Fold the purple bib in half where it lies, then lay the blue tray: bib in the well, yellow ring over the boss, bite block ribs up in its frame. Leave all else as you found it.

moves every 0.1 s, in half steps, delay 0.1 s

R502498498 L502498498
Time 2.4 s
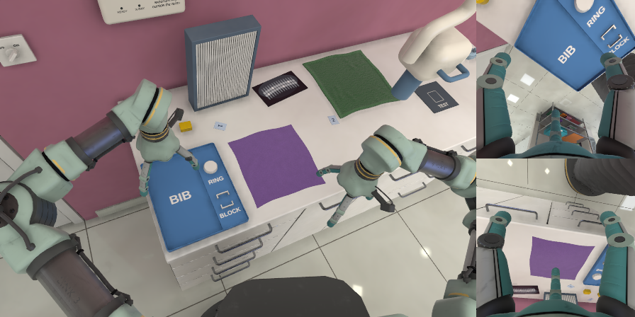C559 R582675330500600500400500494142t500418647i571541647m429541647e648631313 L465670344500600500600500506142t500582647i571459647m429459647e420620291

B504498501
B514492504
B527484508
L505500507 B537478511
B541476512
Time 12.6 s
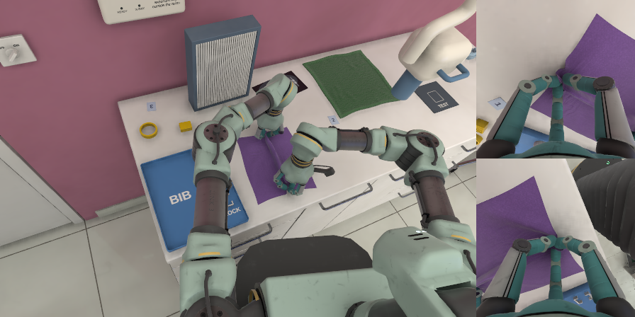C559 R558708351504599490437495422002t500493644i502504642m486508642e626648350 L538709402496599510599505485005t500520642i504503643m494501643e496641342

Ri492492494 L499496494t500497500i485503493m514504493
Rt500510495
Lm515504492
Ri491492494m507496497 Lt500496499i484503492m516504492
Li483504491
Lt500495498m516505491
Rt500511495m507495496 Lm517505491
Li482504490
Rm508495496 Lt500494498
Rt500511494i490491493 Lm517505490
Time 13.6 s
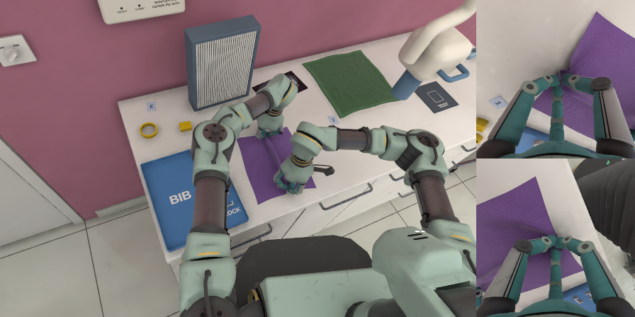C559 R558708352504599490437495422002t500494645i501504643m486508643e625648350 L538708402496599510599505485004t500519644i505504645m495501645e496641342

hold
Li481505489
R498494498t500512494 L499496496
R498486498502500498500 L499488496502500498500
R500476498503500494500 L500478498503500494500m518506490
R504466497505500489500i489490492m509494495 L502466498505500489500t500493498
R506462499504500487500 L504460499504500487500t500493497m518506489
R508458501504500487500t500512493 L510458501506500487500i480505488
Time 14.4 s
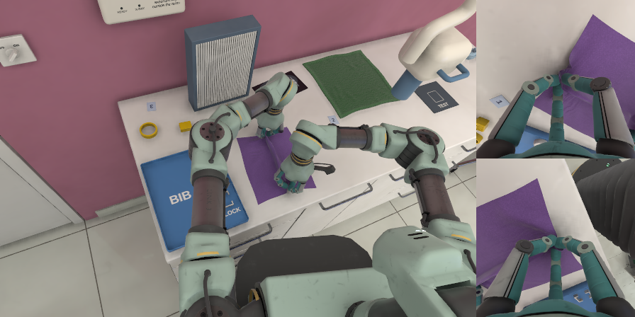C559 R558705352506599491437497422001t500494646i501504644m486509644e624645351 L538706402499599511599503485004t500519644i505504646m495502646e494640342

R510464503504500487500 L510462503504500487500t500493497m519506488
R512468502505500489500 L512468502505500489500
R508478501 L508476501503500492500
R504486499501500496500
hold
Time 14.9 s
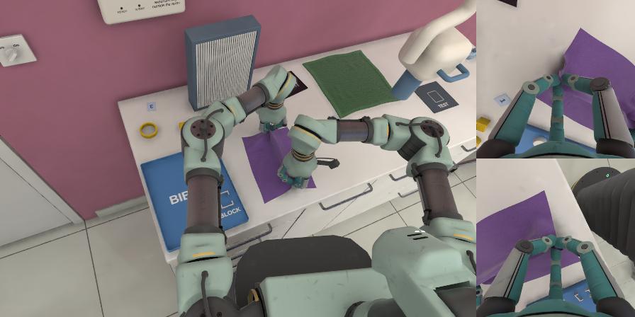C559 R561699353514599494437505422001t500494646i501504644m486508644e622637352 L541699403507599514599495485004t500519644i505504646m495502646e490637342

L499496496
hold
hold
hold
R506486499501500496500 L504486499501500496500
R512472500503500492500 L510472501503500492500
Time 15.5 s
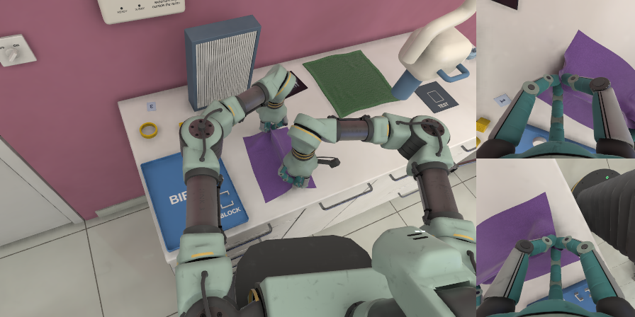C559 R561698353515599494437505422001t500494646i501504644m486508644e622637352 L541699403508599514599495485004t500519644i505504646m495502646e490637342

R519454505506500485500 L519452503506500487500
R525440507507500481500 L525438507508500483500
R530428510509500479500 L529428508509500479500
R529426508511500476500 L529424508509500475500
R510444501509500479500 L508442501509500477500
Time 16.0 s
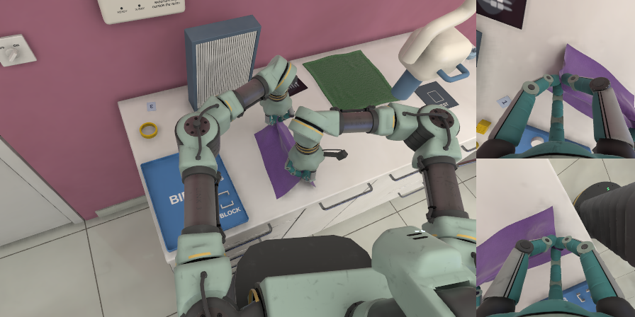C559 R566688355526597499438516423001t500494646i501504644m486508644e620627352 L546689405518597518598485485004t500519644i505504646m495502646e488634342

R483470490507500481500 L483468490507500481500
R455504480 L455506480
R438528474 L438530474
R431546471500500500500 L431546471500500500500
R429552471 L429552469
